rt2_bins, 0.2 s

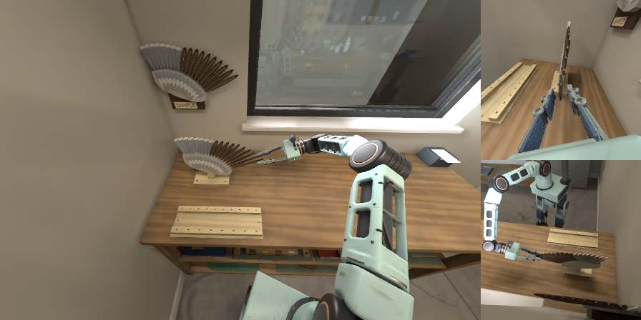R 564 306 171, -38 85 -37, 78 50 37, 30. Base. Head 24 45. Camera -6 168 737, 65 29 -71, 41 -91 0

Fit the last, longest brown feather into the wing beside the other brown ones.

0 133 115 131 128 128 128 200 128 128 128 128 128
